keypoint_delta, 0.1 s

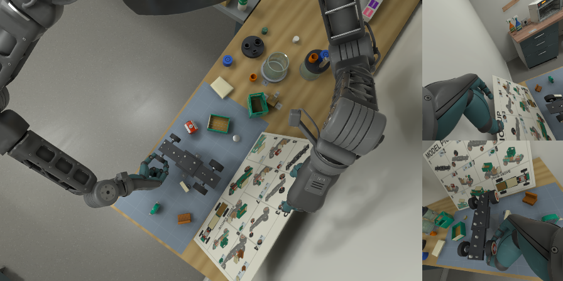R -163 948 100, 25 52 82, 69 50 -52, 17, tips 11 26 123, 16 70 125, 6 45 63, -10 43 55. L 173 633 3, 0 100 0, 32 0 95, 35, tips 15 -12 124, 15 -81 125, 7 -44 74, -10 -40 66. Base. Camera 1040, 1 99 17, 100 -1 0

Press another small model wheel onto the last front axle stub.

R500501498509505494489490510t508539483i506459481m500500500r500500500 L501500501501500504498500496t500500500i500500500m500500499r500500500 B500500500
